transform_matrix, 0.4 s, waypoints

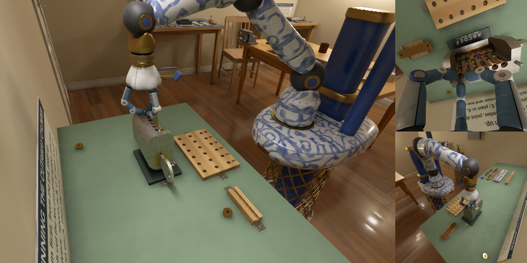R 595 -112 168, 0 0 -100, 74 67 0, 18, tips 0 -17 133, 15 8 133, -15 8 133. Base. Camera 767 443 514, -44 -69 -58, -87 49 7
matrix: -0.667 0.745 -0.005 0.595 0.745 0.667 0.000 -0.112 0.004 -0.003 -1.000 0.168; gripper: 0.018; thumb: 0.000 -0.017 0.133; index: 0.015 0.008 0.133; middle: -0.015 0.008 0.133
base: 0.000 0.000 0.000

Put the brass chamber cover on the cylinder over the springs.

matrix: -0.667 0.745 -0.005 0.588 0.745 0.667 0.000 -0.128 0.003 -0.003 -1.000 0.196; gripper: 0.042; thumb: 0.000 -0.031 0.133; index: 0.027 0.016 0.133; middle: -0.026 0.016 0.133
